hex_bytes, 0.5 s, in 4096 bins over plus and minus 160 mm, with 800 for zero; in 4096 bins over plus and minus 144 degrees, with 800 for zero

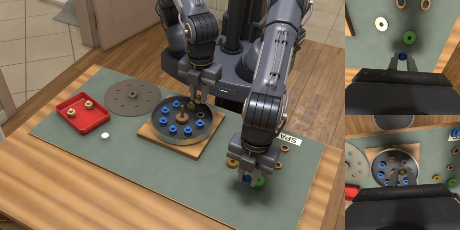R 70 708 822, 0 100 0, 87 0 -49, 22. L 180 751 565, -1 100 0, 87 1 -49, 22. Base. Camera 822, -1 69 73, 100 1 0

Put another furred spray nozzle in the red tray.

62630F7A2803801848FF3B523D8713800800800FFF800800800
